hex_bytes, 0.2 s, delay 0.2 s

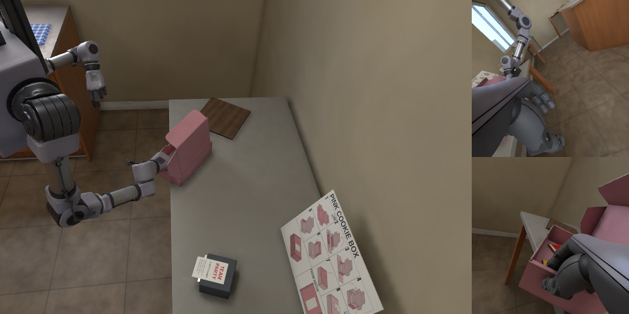R -240 1190 932, -9 95 29, 51 -21 84, 4, tips 14 37 124, 21 56 125, 5 55 126, -11 40 61, -27 38 56. L -560 1081 1217, 2 100 -7, -29 7 95, 47, tips 15 -16 124, 23 -78 125, 5 -78 125, -11 -41 66, -27 -38 59. Base. Camera 1252, 6 76 65, 100 -8 0

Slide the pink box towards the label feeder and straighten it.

7027B57B582D82F73AFFF80080080080080080080080080080080D7EC80080D7E980080080080080080083D800800800800800800800800800800800800800800800800800800
